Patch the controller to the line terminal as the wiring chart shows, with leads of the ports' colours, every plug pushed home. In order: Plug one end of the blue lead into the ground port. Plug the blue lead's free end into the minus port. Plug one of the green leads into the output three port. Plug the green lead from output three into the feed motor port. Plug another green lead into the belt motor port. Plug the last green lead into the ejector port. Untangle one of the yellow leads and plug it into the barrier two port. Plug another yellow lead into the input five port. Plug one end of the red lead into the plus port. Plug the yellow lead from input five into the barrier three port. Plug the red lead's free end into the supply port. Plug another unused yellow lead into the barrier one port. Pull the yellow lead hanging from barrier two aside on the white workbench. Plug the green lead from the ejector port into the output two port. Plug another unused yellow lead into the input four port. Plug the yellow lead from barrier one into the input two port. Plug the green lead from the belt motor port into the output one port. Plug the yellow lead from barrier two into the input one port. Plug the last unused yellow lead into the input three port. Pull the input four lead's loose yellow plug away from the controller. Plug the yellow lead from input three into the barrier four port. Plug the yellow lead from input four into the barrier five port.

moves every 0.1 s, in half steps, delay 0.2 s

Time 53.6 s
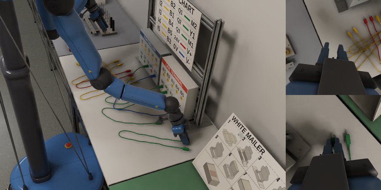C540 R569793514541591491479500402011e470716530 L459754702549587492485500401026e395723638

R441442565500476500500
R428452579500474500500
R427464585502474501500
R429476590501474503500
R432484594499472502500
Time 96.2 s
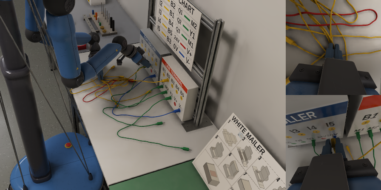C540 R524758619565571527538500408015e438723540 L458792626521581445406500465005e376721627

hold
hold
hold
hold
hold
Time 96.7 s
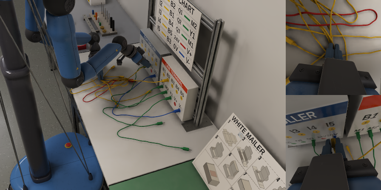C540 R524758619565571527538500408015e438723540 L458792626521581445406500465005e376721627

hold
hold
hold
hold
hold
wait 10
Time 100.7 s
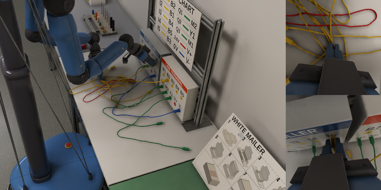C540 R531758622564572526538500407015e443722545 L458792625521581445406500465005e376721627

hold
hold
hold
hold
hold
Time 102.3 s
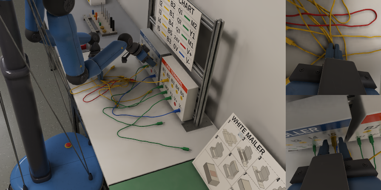C540 R529756622564573526538500407030e442723545 L458792625521581445406500465005e376721627

R414500519481500544500
R411530525481500546500
R420556520484500539500
R437578508488500530500
R454584498492500521500
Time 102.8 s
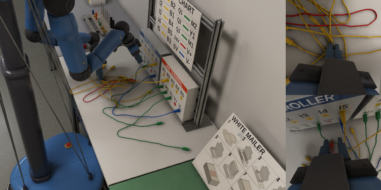C540 R509757625537592515538500407026e445721550 L458792625521581445406500465005e376721627

R472570494497500512500
R485544495497498505500
R494520499
hold
hold
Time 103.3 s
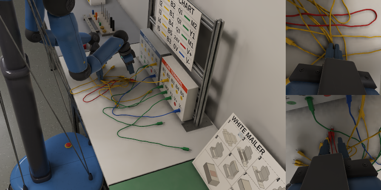C540 R500775625524597510539500408026e444721551 L458792625521581445406500465005e376721627

hold
hold
hold
hold
hold
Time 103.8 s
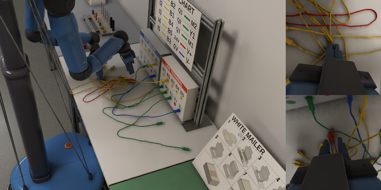C540 R500775625524597510539500408026e444721551 L458792625521581445406500465005e376721627

R500504500500502500495
R499526502497506505500
R500550504498510510500
R503556504498508508500
R507552503
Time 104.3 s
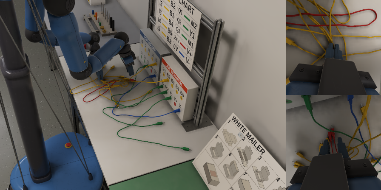C540 R500779625522597508536500407021e445721552 L458792625521581445406500465005e376721627

R515540505
R520528505
R519514498
R513506486
R510502478
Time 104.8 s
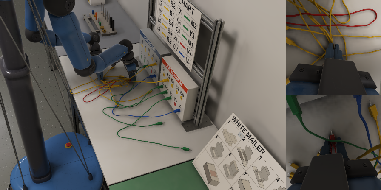C540 R504791626519598507533500406021e449720557 L458792625521581445406500465005e376721627

R508500479
R502504490
R500508500
R498504504
hold
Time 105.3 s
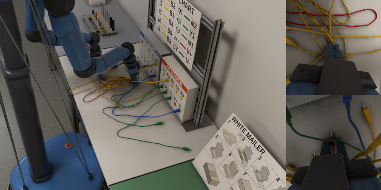C540 R506792623519598507533500406021e448720555 L458792625521581445406500465005e376721627

hold
R500500500500500500479
R500500500
hold
hold
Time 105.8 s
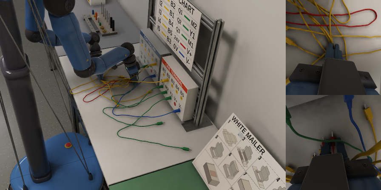C540 R506793623519598507533500406021e449720555 L458792625521581445406500465005e376721627

hold
hold
hold
hold
R486488507500498500500
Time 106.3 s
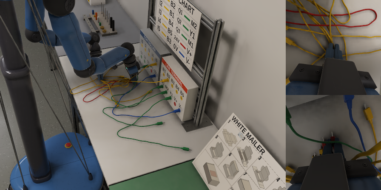C540 R506793623519598507533500406011e449720555 L458792625521581445406500465005e376721627

R473472511501496498500
R472450513500494496500
R481432511500492496500
R494422508503494493500
R505420503504498491500
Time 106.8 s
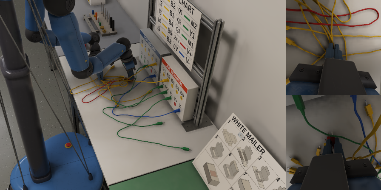C540 R501784625521597508537500407011e446721553 L458792625521581445406500465005e376721627

R518420500503500488500
R527420499504500486500
R531422490505500489500
R533428480505500489500
R537438464502502490500
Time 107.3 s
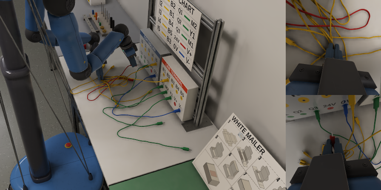C540 R505762626531594513539500408011e445721552 L458792625521581445406500465005e376721627

R536450451502502492500
R536466437503500493500
R534482428503500495500
R530492426501500494500
R525496428
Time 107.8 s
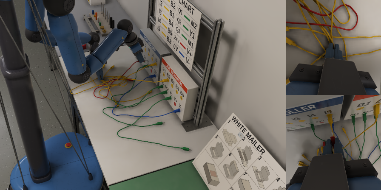C540 R515748612538591516538501408011e444722547 L458792625521581445406500465005e376721627

R517498440
R511498457501500498500
R506498478
R501500494
R500500500498500499500
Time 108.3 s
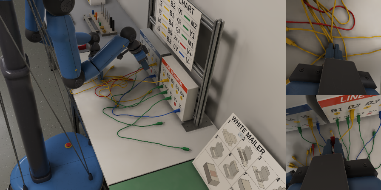C540 R520748596540590517538501408011e439723539 L458792625521581445406500465005e376721627

hold
hold
hold
hold
hold
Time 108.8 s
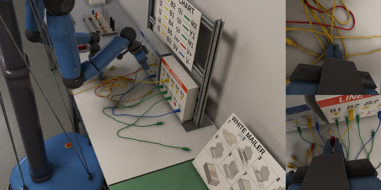C540 R520748596541590517538500408011e439723539 L458792625521581445406500465005e376721627

hold
hold
hold
hold
hold
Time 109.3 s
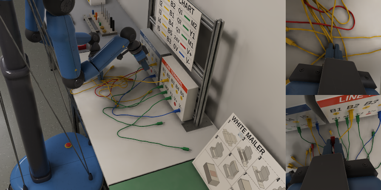C540 R520748596541590517538500408011e439723539 L458792625521581445406500465005e376721627

R508502468
R517504440501500498500
R522510424502500496500
R526518417
R528526421499502497500
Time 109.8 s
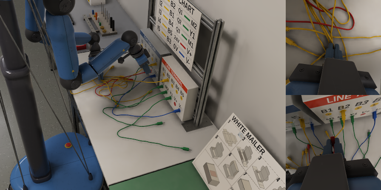C540 R523749588541589518539500408011e436723537 L458792625521581445406500465005e376721627

R530534426
R530544432
R531554439
R534562447
R536566457
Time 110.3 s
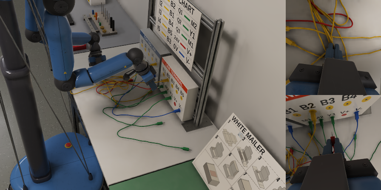C540 R531759567542589518538500407011e431723534 L458792625521580445406500465005e376721627

R545566475
R553562492
R549544503
R537526511
R520510509
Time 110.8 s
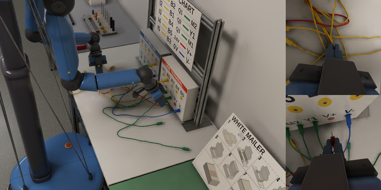C540 R543777560542589517538500407011e438723536 L458792625521580445406500465005e376721627

R505500503
hold
hold
hold
hold
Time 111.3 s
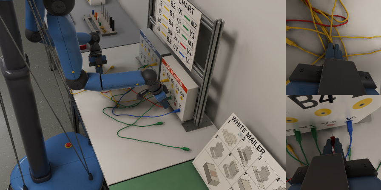C540 R546779561542589517538500407011e443723537 L458792625521580445406500465005e376721627

R503496504
R506496505
R509496504
R509496504
R511496505
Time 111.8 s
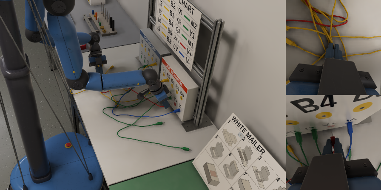C540 R547779561542589517538500407011e444723537 L458792625521581445406500465005e376721627

R511498505
R511498505
R510496507
R510496507
R511498505
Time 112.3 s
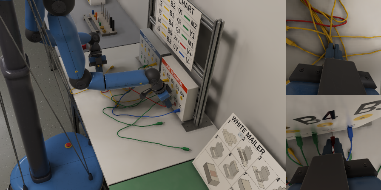C540 R550779562542589517538500407011e447723537 L458792625521581445406500465005e376721627

R511498505
R513498506
R514498507
R514498507
R516500508
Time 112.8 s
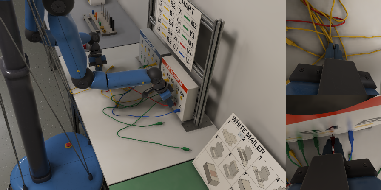C540 R552779563542589517538500407011e450722538 L458792625521581445406500465005e376721627

R520500509
R520500509
hold
hold
R505498503
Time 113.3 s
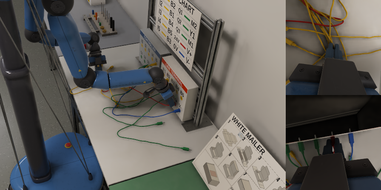C540 R554779564541589517538500407011e452722539 L458792625521581445406501465005e376721627

R498498499
R496498500
hold
R497498501
hold
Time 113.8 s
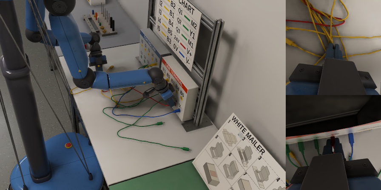C540 R554779564542589517538500407011e450722538 L458792626521581445406500465005e376721627

hold
hold
hold
hold
hold
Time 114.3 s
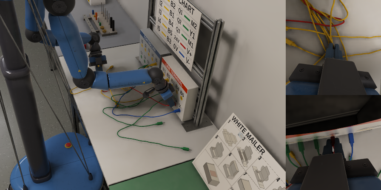C540 R554779564543589517538500407011e450722538 L458792625521581445406500465005e376721627

hold
R496498498499498502515
R496498498499498502511
hold
R497498501
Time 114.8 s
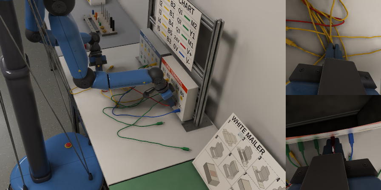C540 R554779564542589517538500408013e450722538 L458792625521581445406500465005e376721627

R494490499
R482470496
R468446494499500502500
R457420498497498505500
R455404512498496508500
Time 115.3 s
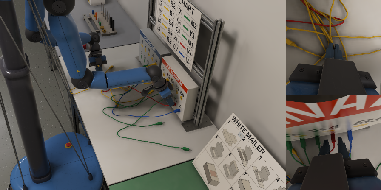C540 R551774563542589517538500408026e448722538 L458792625521581445406500465005e376721627

R453408535498492510500
R456424561496488509500
R461446588497486507500
R466472606497484507500
R468498611497482505500
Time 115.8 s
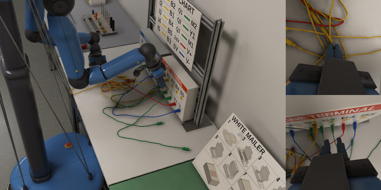C540 R538751572535592517545500411022e446723538 L458792625521581445406500465005e376721627

R472524606498480504500
R476552595499480502500
R480576575502482501500
R487596547504486497500
R492600523505490494500
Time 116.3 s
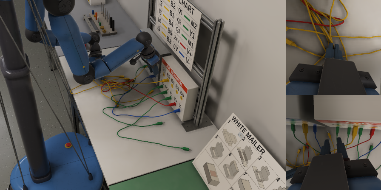C540 R531758600528594520560499420022e450722545 L458792625521581445406500465005e376721627

R492582507508494493500
R495554502507496494500
R496526498
hold
hold
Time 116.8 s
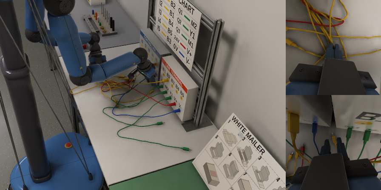C540 R529778605531591526565500424022e446722543 L458792625521581445406500465005e376721627

hold
R500524504501502498500 L508500493
R500546504 L516500485
R499550502 L519498483
R500544500 L518498484
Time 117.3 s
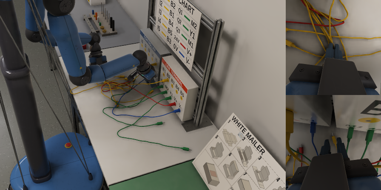C540 R529782605532591526565500424022e446722543 L459792624521581445406500465005e376722627

R500536500 L513500491
R500528500 L507500494
R498518499
R498512499
hold
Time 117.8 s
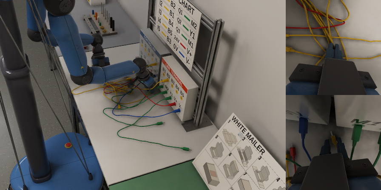C540 R529793605532591526565500424022e447722544 L463792621521581445406500465005e378722629

hold
R500500500500500500478
R500500500
hold
hold
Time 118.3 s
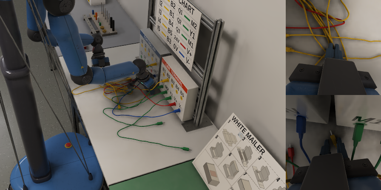C540 R529794605532591526565500424022e447722544 L463792621521581445406500465005e378722629

hold
hold
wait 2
R500478500
R498452499
R496430498499502502500
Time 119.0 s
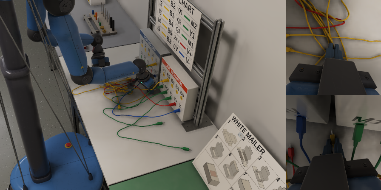C540 R529794605532591526565500424011e447722544 L463792621521581445406500465005e378722629

R496414498499504502500
R497408496500506500500 L496498505
R496408494500508500500 L489500510
R492410483500510500500 L485500513
R490414473499510502500 L482500514
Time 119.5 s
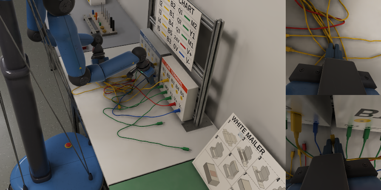C540 R528774605532591526562500422011e445722543 L462792622521581445406500465005e377722629

R487424456499512502500 L486500511
R489436438500514500500 L489500508
R497462421500516500500
R508486411498520499500
R520502410498520499500
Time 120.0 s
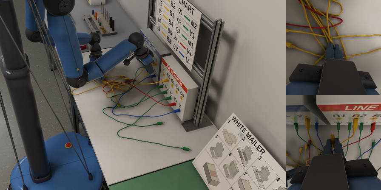C540 R526752595535591522554500416011e442723540 L459792625521581445406500465005e376722627

R531514415500516500500
R546532440501512498500
R556546469498508499500
R555536495498504499500
R544520510
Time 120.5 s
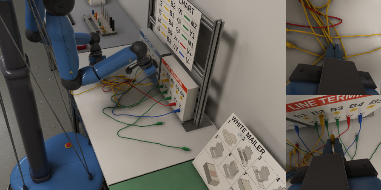C540 R533754573538591517540501408011e438723536 L459792625521581445406500465005e376722627

R524508509
hold
hold
L497498501
hold
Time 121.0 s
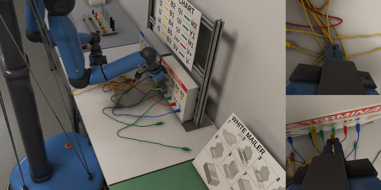C540 R542759573538591516538500408011e445723539 L459792625521581445406500465005e376722627

hold
hold
hold
R504498502501500498500
R509498504502500496500
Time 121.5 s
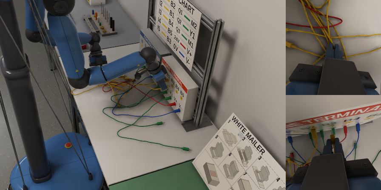C540 R542759573538591516538500408011e445723539 L459792625521581445406500465005e376722627

R511498505
R511498505
R511498505
R509498504
R509498504
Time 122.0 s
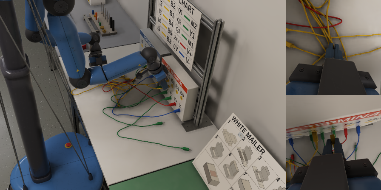C540 R544759574540590517538500408011e447722539 L459792625521581445406500465005e376722627

R511498505
R513498506
R514498507
R516498508
R518498508
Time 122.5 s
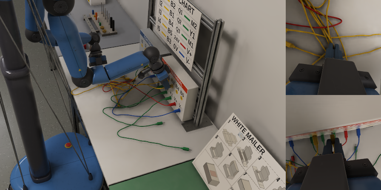C540 R546759574539591516538500408011e449722540 L458792625521581445406500465005e376722627

R518498508
R516498508
hold
hold
hold
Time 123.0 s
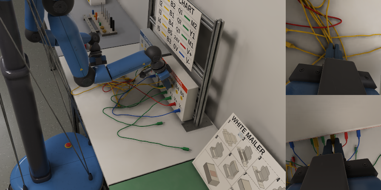C540 R548759575538591516538500408011e452722541 L458792625521581445406500465005e376722627

R505498503
R497498501
R497498501
R497498501
hold
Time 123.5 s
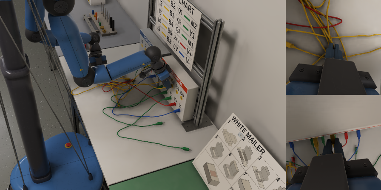C540 R548759575539591516538500408011e450722540 L459792625521581445407500465005e376722627

hold
hold
hold
hold
hold
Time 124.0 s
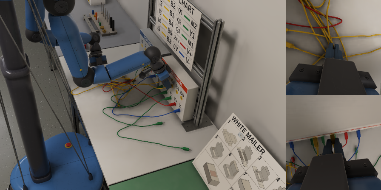C540 R548759575540590516538500408011e450722540 L459792625521581445406500465005e376722627

hold
hold
R497498501500500500515
hold
hold
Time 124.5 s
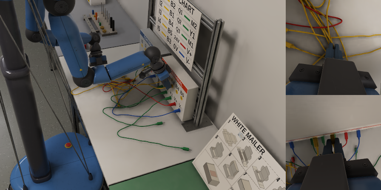C540 R548759575540590516538500408011e450722540 L459792625521581445406500465005e376722627

hold
hold
hold
R495492497
R480470495
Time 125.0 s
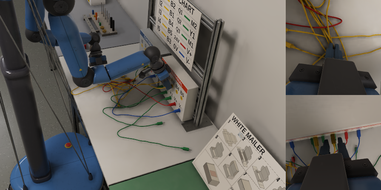C540 R547759575540590516538500408026e450722540 L459792625521581445406500465005e376722627

R461452504
R435452529
R418462557
R418478581501500498500
R426492596
